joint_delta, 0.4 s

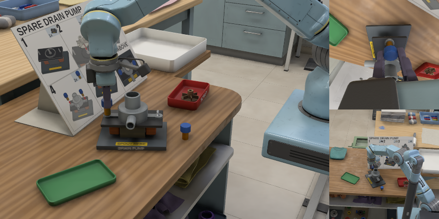R joints -42 48 4 71 -23 72 -13, 508 439 106, -1 0 -100, 64 -77 0, 25. Torso joints 506. Camera -48 1151 547, 43 -78 -46, -87 -49 1

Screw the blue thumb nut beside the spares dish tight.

R439517377472591513921475
